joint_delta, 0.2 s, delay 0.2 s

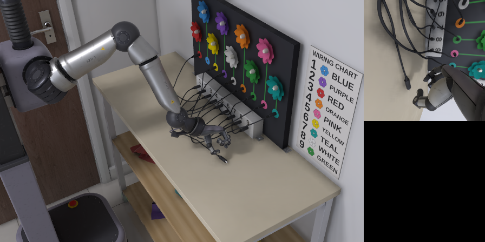R joints 121 12 -35 100 -24 35 -12, 506 -477 40, 14 -62 -77, 99 16 5, 13, tips 14 22 90, 14 57 92, 6 36 62, -8 34 55. Torso joints 724. Base. Camera -100 -1367 1013, 36 70 -62, 87 -50 -6

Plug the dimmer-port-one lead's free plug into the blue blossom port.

R469504507485521508497501t500500500m500500500r500500500 B500500500
